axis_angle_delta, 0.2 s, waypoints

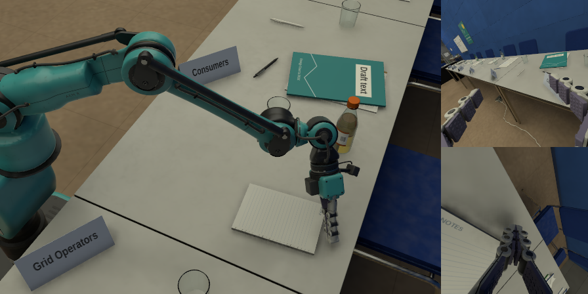R 207 -921 32, -43 -38 -82, -62 -54 58, 0. L 550 -14 336, 70 -70 -14, -72 -68 -14, 116. Camera -416 -935 992, 59 30 -75, 44 -90 -1

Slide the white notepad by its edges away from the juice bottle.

right position: 0.0 1.2 -1.1
left position: 0.0 0.0 0.0; rotation: -0.74 -0.67 0.05 0.1
